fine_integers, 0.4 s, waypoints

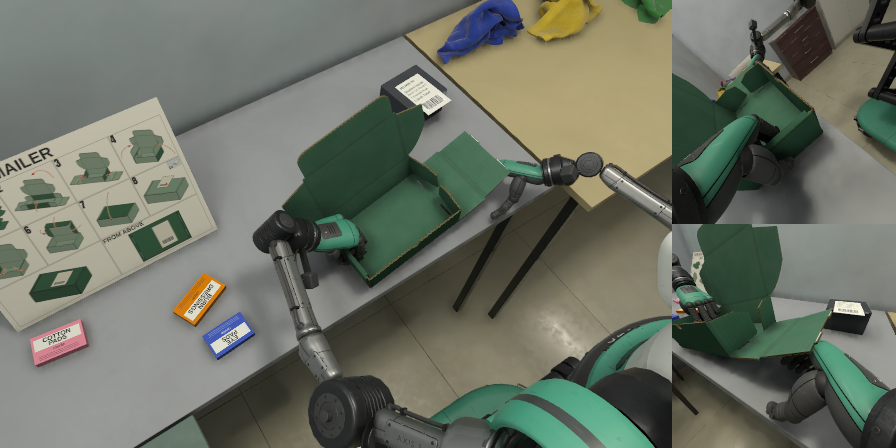R 492 -170 834, -4 65 -76, 96 24 16, 60, tips 15 9 124, 21 84 125, 4 84 126, -12 85 122, -28 87 109. L 529 150 820, -5 -19 -98, 12 97 -20, 3, tips 17 -40 123, 22 -60 125, 5 -57 124, -12 -54 121, -27 -56 109. Base. Camera 124 456 1777, 44 -29 -85, -52 -85 2
49241,-16976,83350,-15329,-20902,-7384,6028,1500,903,12438,2109,8435,12539,366,8426,12569,-1234,8466,12179,-2781,8691,10876,52884,14956,81973,-2011,-30802,3018,333,1691,-3996,12252,2203,-5951,12527,450,-5706,12390,-1210,-5429,12131,-2702,-5561,10873,0,0,0

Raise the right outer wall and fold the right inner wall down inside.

49316,-14791,83280,-15349,-20913,-7378,6010,1503,912,12440,2107,8454,12539,352,8391,12579,-1232,8479,12179,-2791,8692,10874,52901,14524,81649,-1854,-30593,-987,0,1762,-6575,10969,2019,-4110,11760,471,-4982,12059,-1199,-5266,12040,-2705,-5625,10914,0,6,-1
